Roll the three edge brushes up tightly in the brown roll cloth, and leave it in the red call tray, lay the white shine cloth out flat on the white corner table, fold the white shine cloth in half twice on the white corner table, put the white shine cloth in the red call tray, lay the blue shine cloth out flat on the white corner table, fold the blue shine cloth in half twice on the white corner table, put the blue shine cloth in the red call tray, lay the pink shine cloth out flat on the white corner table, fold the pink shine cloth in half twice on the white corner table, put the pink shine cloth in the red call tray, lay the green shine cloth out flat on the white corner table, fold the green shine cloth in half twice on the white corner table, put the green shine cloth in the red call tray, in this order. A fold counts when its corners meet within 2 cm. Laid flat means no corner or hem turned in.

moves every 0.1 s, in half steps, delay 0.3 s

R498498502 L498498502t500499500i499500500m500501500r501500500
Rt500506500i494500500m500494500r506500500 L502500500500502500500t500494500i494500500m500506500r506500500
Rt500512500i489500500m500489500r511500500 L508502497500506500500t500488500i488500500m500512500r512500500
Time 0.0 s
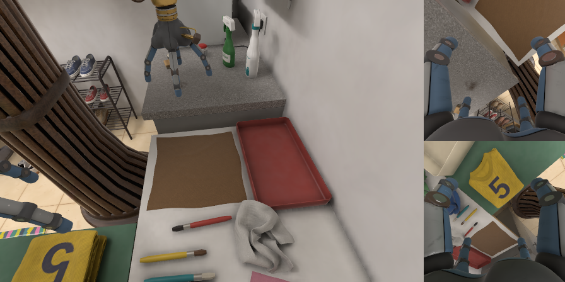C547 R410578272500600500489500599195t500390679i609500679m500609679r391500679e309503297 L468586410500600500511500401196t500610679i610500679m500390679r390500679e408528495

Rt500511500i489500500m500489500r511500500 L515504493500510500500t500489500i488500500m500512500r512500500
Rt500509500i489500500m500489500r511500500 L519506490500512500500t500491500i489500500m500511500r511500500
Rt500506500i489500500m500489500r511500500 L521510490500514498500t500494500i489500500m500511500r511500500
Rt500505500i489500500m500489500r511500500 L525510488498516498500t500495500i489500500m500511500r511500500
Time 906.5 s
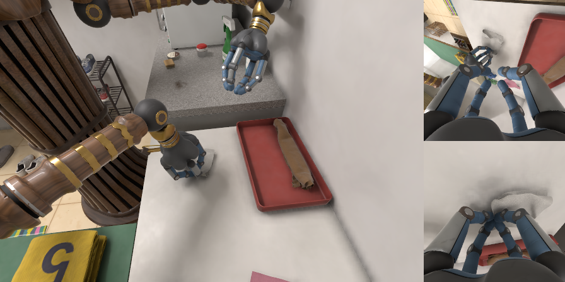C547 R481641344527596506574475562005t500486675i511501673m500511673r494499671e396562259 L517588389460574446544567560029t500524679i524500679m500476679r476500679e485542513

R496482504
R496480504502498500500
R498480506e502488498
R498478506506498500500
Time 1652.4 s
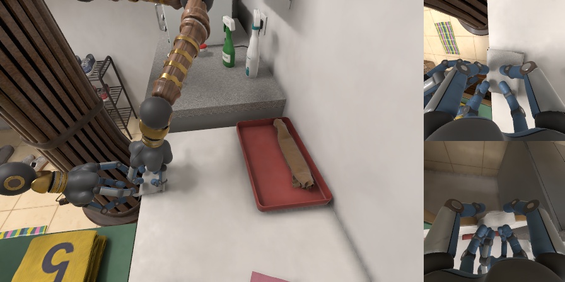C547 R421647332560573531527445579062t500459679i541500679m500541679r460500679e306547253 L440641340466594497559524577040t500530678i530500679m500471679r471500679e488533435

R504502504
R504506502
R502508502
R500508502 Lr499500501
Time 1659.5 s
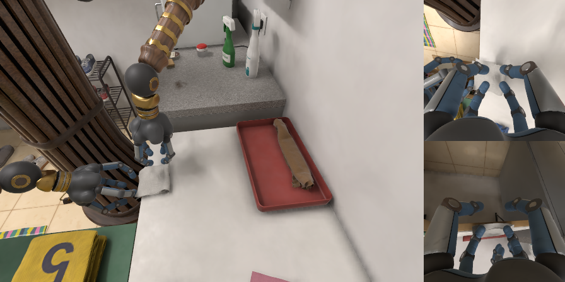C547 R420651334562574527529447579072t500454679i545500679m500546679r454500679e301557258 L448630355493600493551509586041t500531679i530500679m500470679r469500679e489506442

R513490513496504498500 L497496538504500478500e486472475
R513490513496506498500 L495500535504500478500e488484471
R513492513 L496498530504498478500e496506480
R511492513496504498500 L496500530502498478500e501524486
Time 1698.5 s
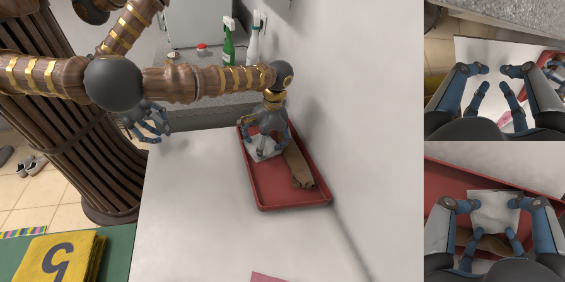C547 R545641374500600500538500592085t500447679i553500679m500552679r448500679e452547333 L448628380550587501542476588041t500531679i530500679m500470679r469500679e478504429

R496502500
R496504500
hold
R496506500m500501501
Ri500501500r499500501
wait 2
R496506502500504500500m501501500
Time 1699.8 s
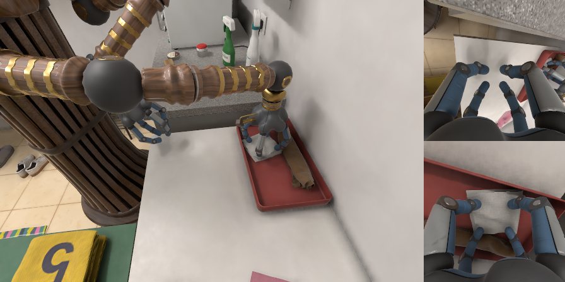C547 R545641375500600500542500591085t500447679i553500679m501552679r447500679e452547333 L448628380550587501542476587041t500531679i530500679m500470679r469500679e478504429

R493506511500512502500
R493506513500510502500r501500500
R493506513502510502500r501500500e503506516
R493506513502508502500t500499500m500503501
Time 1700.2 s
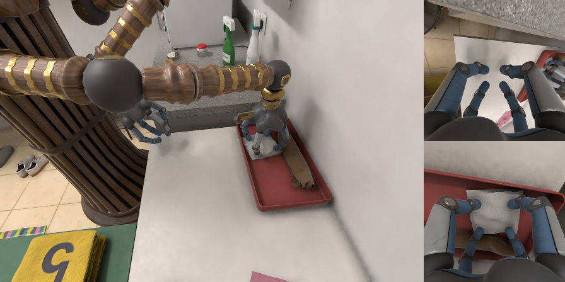C547 R545641376500600500551500586085t500447679i553500679m500552679r446500679e452547333 L448628380550587501542476587041t500531679i530500679m500470679r469500679e478504429

R493506513500508502500
R491506515500508502500r501500500
R491506517500508502500
R493506515500506502500
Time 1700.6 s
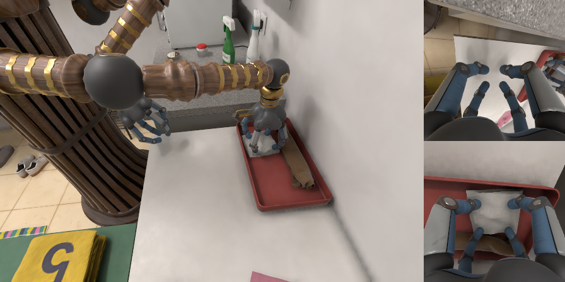C547 R544641378500600500557500582086t500447679i553500679m500552679r447500679e452546334 L448628380550587501542476587041t500531679i530500679m500470679r469500679e478504429

R493506515500506502500t500501500i501500501m501503501
R493506515502506500500
R493506513502504500500m501504501
R495506508500502502500
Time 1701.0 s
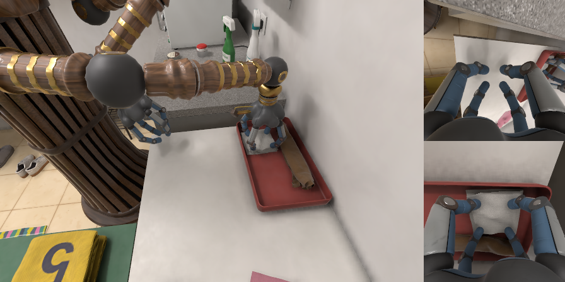C547 R544641381500600500562500579086t500446679i553500679m499552679r447500679e453546335 L448628380550587501542476588041t500531679i530500679m500470679r469500679e478504429

R495506508500502502500r501501500
Rm501503500
hold
Ri501500500
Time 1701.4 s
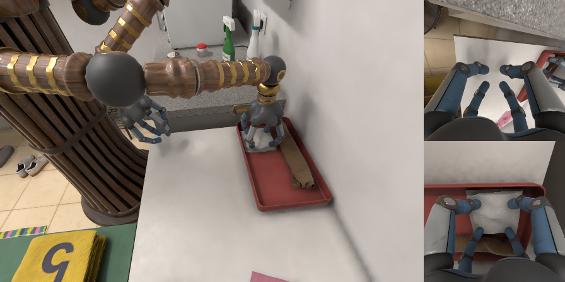C547 R543641383500600500564500577086t500447679i553500679m499553679r447500679e453546336 L448628380550587501542476587041t500531679i530500679m500470679r469500679e478504429

Rm501502501
R496504502
R496498502
R496488502
R496478502r501500501
R498470500500502500500t500503500i497500500m500497500r503500500
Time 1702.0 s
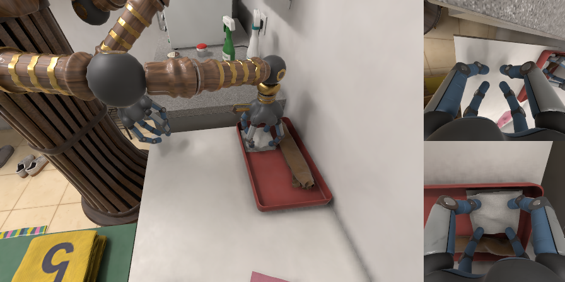C547 R543641383500600500564500577087t500447679i553500679m500554679r447500679e453546336 L448628380550587501542476588041t500531679i530500679m500470679r469500679e478504429

R496466494t500505500i495500500m500494499r505500500e500482504 Le502502504
R493462489500502500500t500505500i494500500m499494499r506500500
R490460479498504500500t500504500i495500500m499494500
R490458471498506498500t500503499i494500498m500494498r505500498
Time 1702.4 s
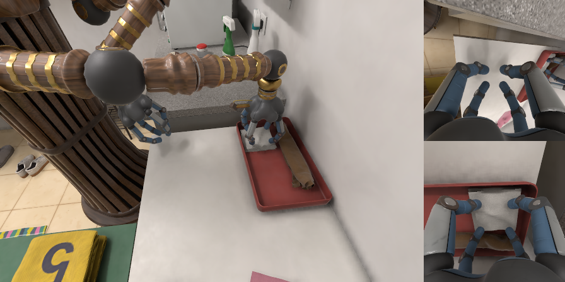C547 R543635383500600500565500576083t500450679i551500679m501553679r450500679e453542334 L448628380550587501542476588041t500531679i530500679m500470679r469500679e478504429

R485464469498506498500t500511497i484500495m500484495r516500495
R485468465498508498500t500503500i497500500m500496500r503500500
R483474463496510496500t500506501i495500502m500495502r504500502
R483478461496512494500t500501502i501500503m500496503e487474467
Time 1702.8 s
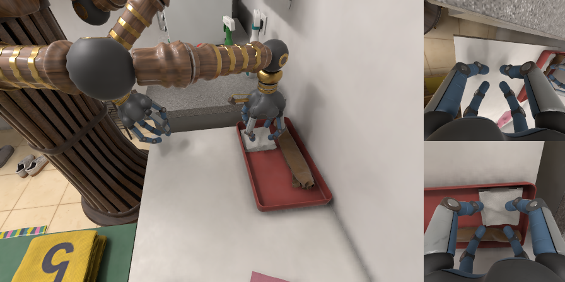C547 R541627377501600498568500574067t500456678i542500677m500543677r458500677e451536327 L448628380550587500542476588041t500531679i530500679m500470679r469500679e478504429

R481480459494514494500t500503501i497500501m500497501r503500501e485472469
R478480456494518494500t500504500i496500500m500496500r504500500e483476465
R476482452493520493500t500506498i491500497m500493497r509500497e483476463
R474484446491522491500t500502500i498500500m500498500r502500500e479468464
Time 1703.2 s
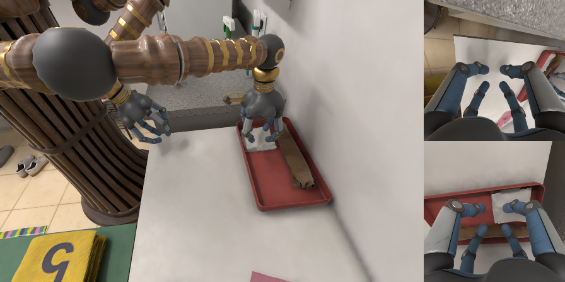C547 R538622368505600494574500567056t500461679i539500679m500537679r462500679e447529318 L448628380550587501542476588041t500531679i530500679m500470679r469500679e478504429

R472484446489526491500t500503499i495500498m500495498r505500498
R472484446489526491500t500507497i490500496m500489496r510500496
R469486444489528489500t500500501i501500501m500501501r498500501
R469488442489528489500e478470474
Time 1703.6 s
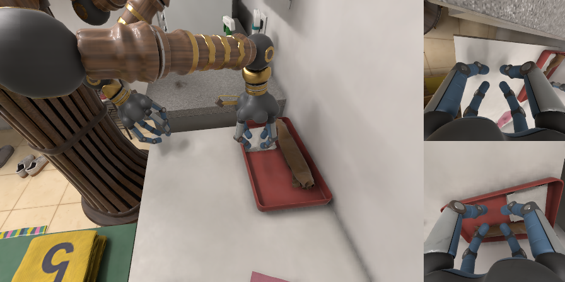C547 R533619357511599487585498553048t500465678i533500678m500533678r467500678e442521309 L448628380550587501542476587041t500531679i530500679m500470679r469500679e478504429

R469488444489528489500i507500503e480468481
R469490444489530489500e483472485
R469492444487530489500e484488481
R470492448487528491500m500501500e486512471
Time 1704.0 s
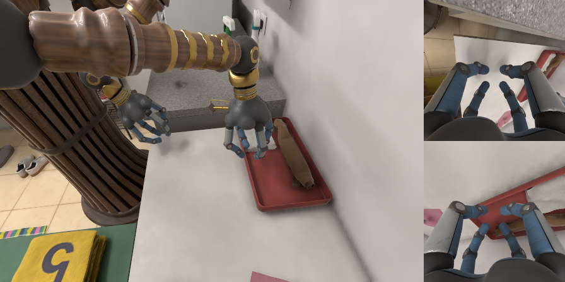C547 R526616343516596476594493534048t500466679i533500679m500533679r466500679e436513302 L448628380550587501542476587041t500531679i530500679m500470679r469500679e478504429

R470496450489526491500
R472498452489524491500t500503500i497500500m500498500r503500500
R472498454489524491500t500504498i495500498m500495498r505500498e488506481
R472500456489524491500t500502500i498500500m500498500r502500500e488522473
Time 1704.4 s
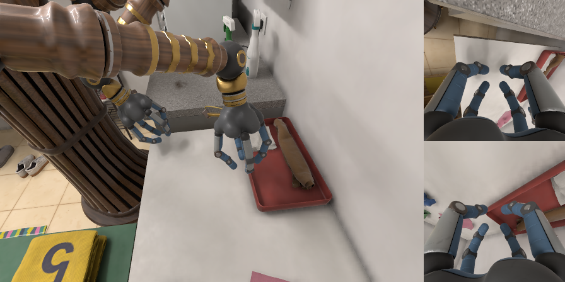C547 R520615331517592465598487514049t500466679i535500679m500534679r465500679e432511296 L448628380550587501542476587041t500531679i530500679m500470679r469500679e478504429

R470504454489526491500i499500500m500499500
R470506452489526489500
R468510450489526489500
R468510452489526489500
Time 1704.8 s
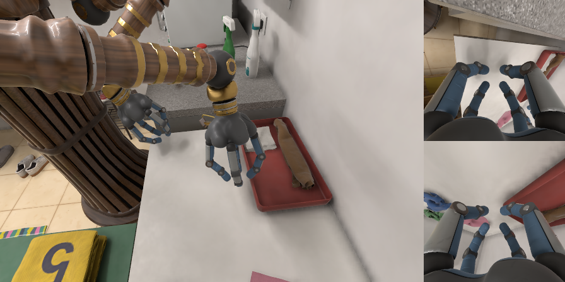C547 R514615320516588455598480496044t500468679i532500678m500532678r468500679e428512291 L448628380550587501542476587041t500531679i530500679m500470679r469500679e478504429

R468512452489526489500e498504494
R468512452489528491500
R468512454489526491500
R468512456489524491500
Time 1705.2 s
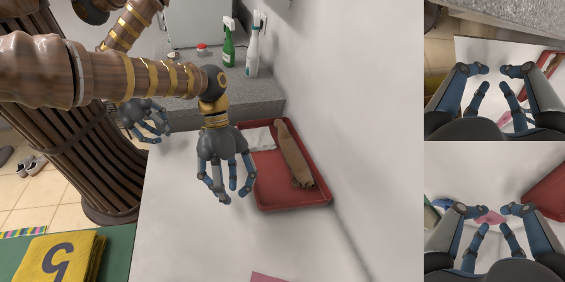C547 R507618308514582445593470479044t500468679i532500679m500532679r468500679e426512288 L448628380550587501542476587041t500531679i530500679m500470679r469500679e478504429

R471512458489524491500e500512496
R473512460489524491500e502512498
R475512464491522491500e502514496
R475512468491520493500
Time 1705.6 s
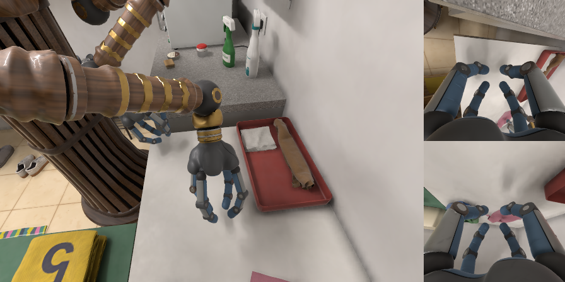C547 R501621297508577437585461464044t500468679i532500679m500532679r468500679e424514285 L448628380550587501542475587041t500531679i530500679m500470679r469500679e478504429

R480510472494516494500
R484506475494514494500
R486504481494512494500
R489502489496508496500
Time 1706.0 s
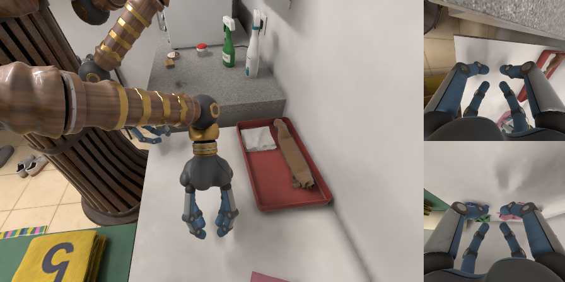C547 R496624289503573432576454454044t500468679i532500679m500532679r468500679e424516284 L448628380550587501542475587041t500531679i530500679m500470679r469500679e478504429

R492500495
hold
hold
hold
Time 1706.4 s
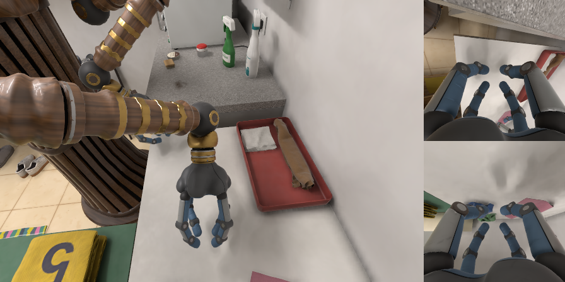C547 R493625285501571429572451451044t500468679i532500679m500532679r468500679e423517283 L448628380550587501542476587041t500531679i530500679m500470679r469500679e479504429

Re502514498
Re495534484
Re490552475
R500498502e490558475
Re490564477
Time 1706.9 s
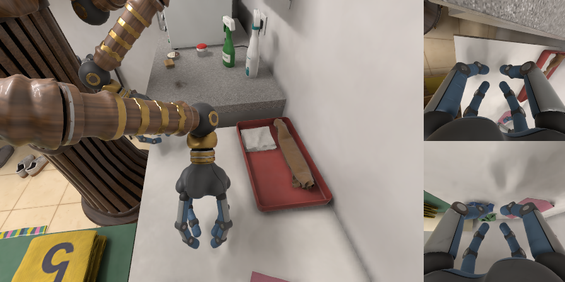C547 R493625286501571429572451451044t500468679i532500679m500532679r468500679e422520281 L448628380550587501542476587041t500531679i530500679m500470679r469500679e478504429

Re488564479
Re488566481
Re489564485
Re491562489
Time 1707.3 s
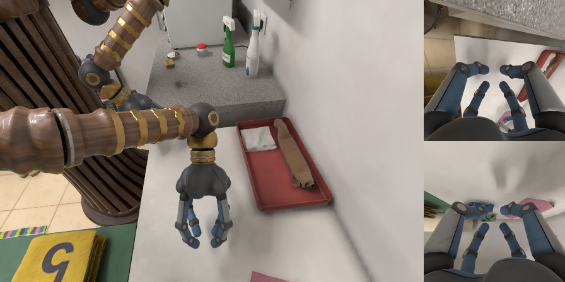C547 R494625286500571430572451451044t500468679i532500679m500532679r468500679e419532275 L448628380550587501542475587041t500531679i530500679m500470679r469500679e478504429

Re489568491
Re492558495
hold
hold
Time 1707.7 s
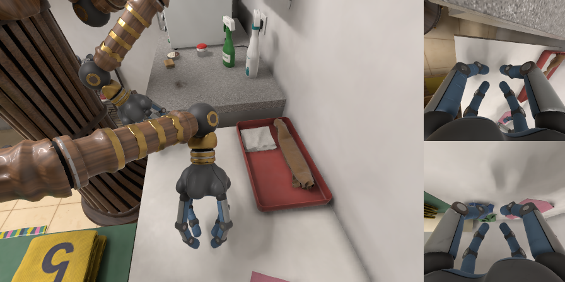C547 R494624286500571430572451451044t500468679i532500679m500532679r468500679e416546271 L448628380550587501542476587041t500531679i530500679m500470679r469500679e478504429

hold
hold
R498498502
Rt500502500r501500500
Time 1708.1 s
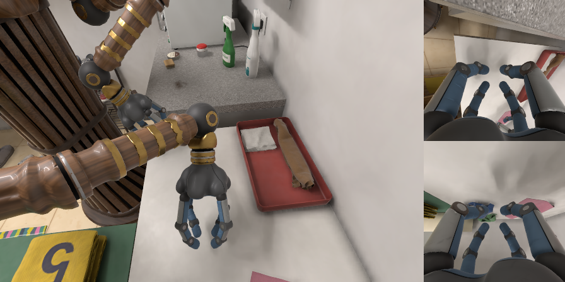C547 R494625285501571430572451451044t500468679i532500679m500532679r468500679e415550271 L448628380550587501542475587041t500531679i530500679m500470679r469500679e478504429

R494496494502500500500t500505500i496500501m500496501r505500500
R485496487508498499500e481488483
R478494480512494501500t500501500i498500500m500498500r502500500e468468474 Le502500504
R474492474514492501500t500501500i498500500m500497500r502500500e455468465
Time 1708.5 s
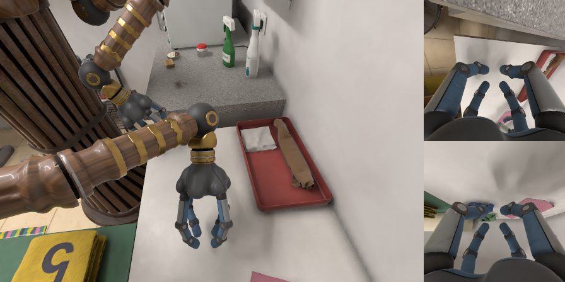C547 R493625285501571430572451451042t500470679i531500679m500531679r469500679e414549270 L448628380550587501542476587041t500531679i530500679m500470679r469500679e478504429

R469490468516492501500e447482462
R467490465520492502500i498500500m500498500e436492457
R465492461522492502500e428498456
R464490457522490502500e422500458
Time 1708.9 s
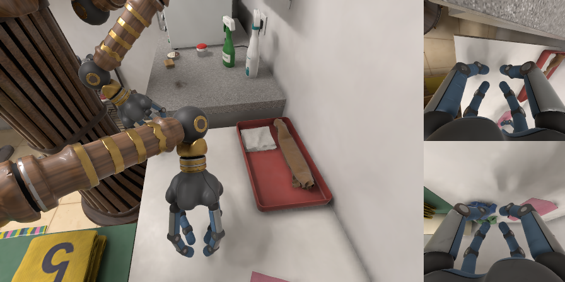C547 R488624279504578437575456450035t500473679i528500679m500528679r472500679e404543263 L448628380550587501542476587041t500531679i530500679m500470679r469500679e478504429

R462490457522490502500e423500462
R460492455522490502500e421502466
R462492455522490500500e423506470
R464494457522490500500e426520476
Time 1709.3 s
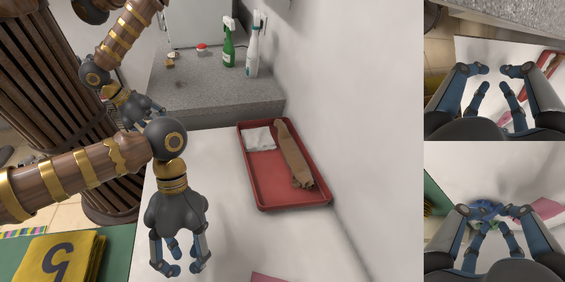C547 R480623270506587452579467449034t500473679i527500679m500527679r473500679e387542253 L448628380550587501542476587041t500531679i530500679m500470679r469500679e479504429

R468492456520490502500e432530481
R471494458518492503500t500502500i498500500m500498500r502500500e445520486
R473498460518492503500t500503498i496500498m500496498r504500498
R475500458518492501500t500501500i499500500m500498500r501500500
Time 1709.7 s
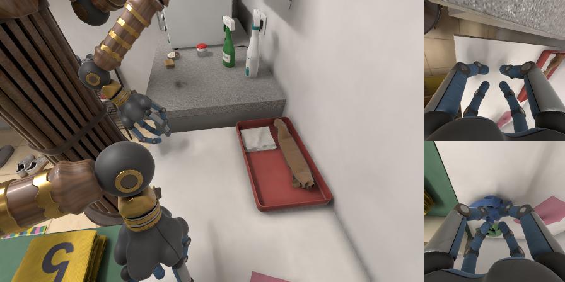C547 R473622260508594468584476451034t500473679i527500679m500527679r473500679e370545247 L448628380550587501542475587041t500531679i530500679m500470679r469500679e478504429

R474500454518492501500t500501500r501500500
R472506452518492503500t500500501
R474508452516492503500e474516498
R476510452516494501500e474512498
